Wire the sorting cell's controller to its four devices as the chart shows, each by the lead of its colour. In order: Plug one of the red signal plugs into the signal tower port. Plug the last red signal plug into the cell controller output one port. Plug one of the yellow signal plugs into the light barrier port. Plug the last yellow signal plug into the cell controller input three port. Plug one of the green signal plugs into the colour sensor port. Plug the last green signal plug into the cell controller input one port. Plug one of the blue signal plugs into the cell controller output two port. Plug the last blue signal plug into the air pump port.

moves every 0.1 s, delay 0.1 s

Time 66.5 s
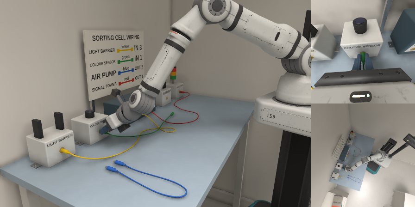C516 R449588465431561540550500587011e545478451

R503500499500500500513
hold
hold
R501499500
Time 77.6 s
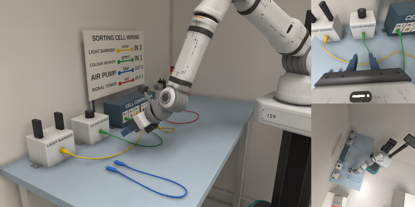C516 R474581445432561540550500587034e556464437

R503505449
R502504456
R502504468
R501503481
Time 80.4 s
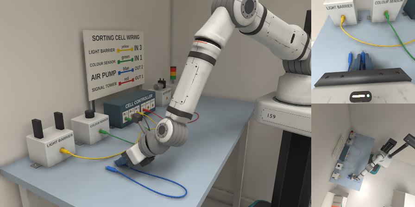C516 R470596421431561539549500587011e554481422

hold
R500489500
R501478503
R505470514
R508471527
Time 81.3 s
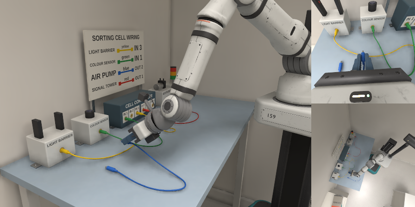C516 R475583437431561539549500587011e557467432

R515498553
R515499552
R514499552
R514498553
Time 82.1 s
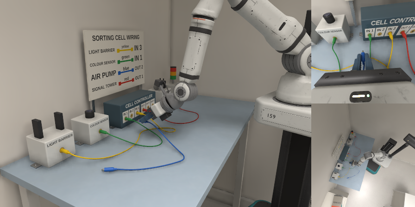C516 R487582482431561539549500587011e555458461

R515499552
R515499552
R514498553
R514498553
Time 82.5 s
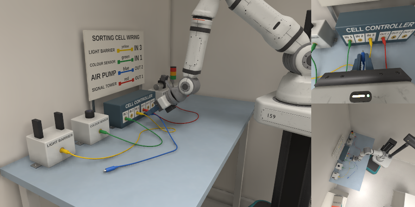C516 R494582505431561539549500587011e557456478

R514499552
R513500550
R508507544
R502516535
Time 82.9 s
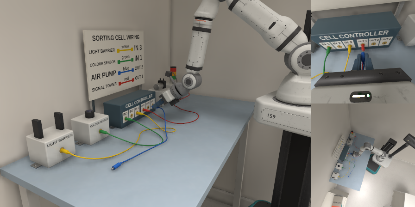C516 R499581527431561539549500587011e562456495

R496520522
R493519512
R495511505
hold
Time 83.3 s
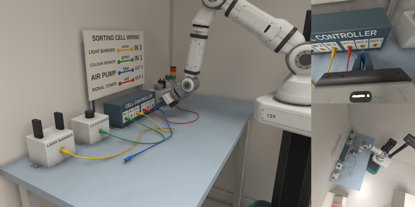C516 R499589538431561539550500587011e560463504

hold
hold
R498497501
R495494502
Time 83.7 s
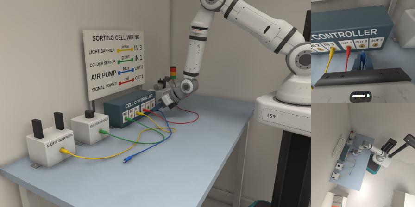C516 R498590538431561539550500587011e559464504

R494495503
R494497503
R494498503
R494499503
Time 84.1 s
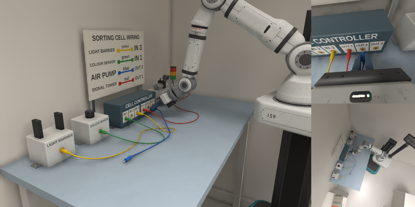C516 R496588539431561539550500587011e560463504

R493500504
R491500506
R489500506
R488500507
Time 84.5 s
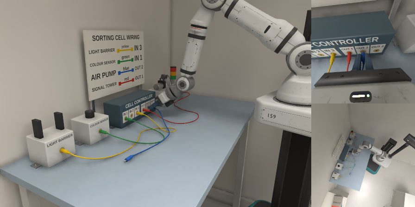C516 R494588540431561539549500587011e559463504

R490501506
R491500505
hold
hold
R497500502
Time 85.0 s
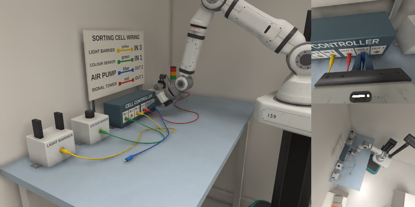C516 R493588541432562539550500587011e559464504

R501500500
R502500499
hold
hold
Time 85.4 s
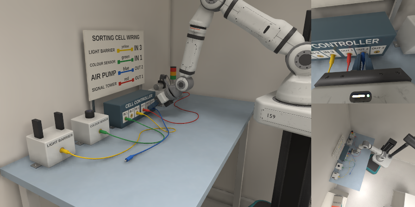C516 R493588541431561539550500587011e559464504

R502500499500500500513
hold
hold
hold
hold
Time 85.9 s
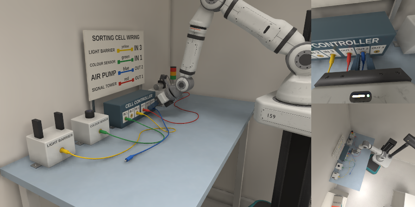C516 R493588541431561539550500587022e559464504

hold
R502495499
R505485497
R506480488500496500510
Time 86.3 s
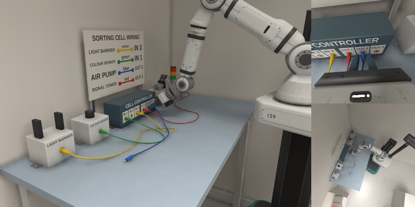C516 R494587540431561539550500587024e560463504

R503483473500490500500
R498490460500484500500
R494496451500480500500
R492500447500478500500
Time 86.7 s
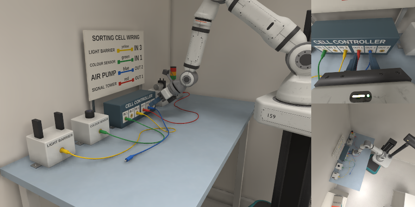C516 R495580530426561530538500593034e563456500

R491501446500478500500
R492501445499478499500
R492500445499477500500
R492500446500477500500
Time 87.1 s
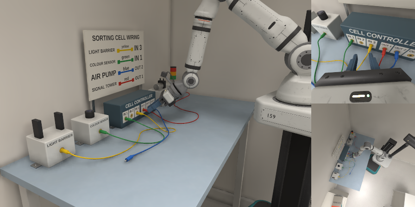C516 R492581507421561506507500600034e562455494

R492501446500477500500
R492501446500477500500
R492501446499477500500
R492501446499478500500
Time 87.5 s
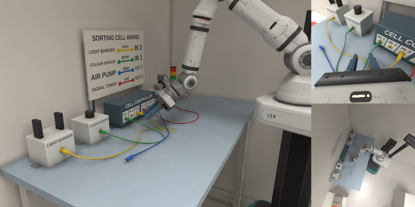C516 R488581484424561480474499597034e559456488

R493501445500478500500
R493502445500479500500
R493503446500481500500
R494504447500483500500
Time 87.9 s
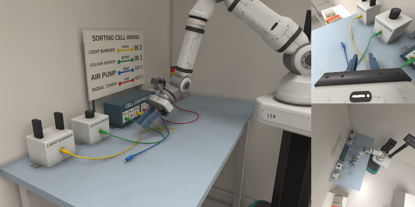C516 R485581461434562457445499584034e556458480

R495504448499485500500
R495504455499488500500
R496503466500492500500
R498502479500495500500
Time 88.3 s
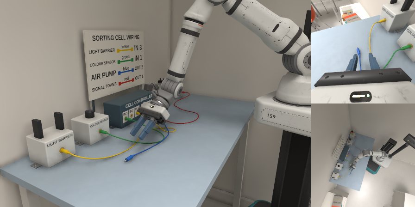C516 R483583439445562444428500570034e552462470

R500501491
R500500499
hold
hold
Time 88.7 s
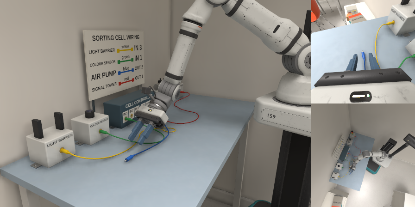C516 R482584434448562441425500566034e551463467

hold
R496509495500496500500
R492518490500493500500
R491523488500492500500
R492521490500494501500
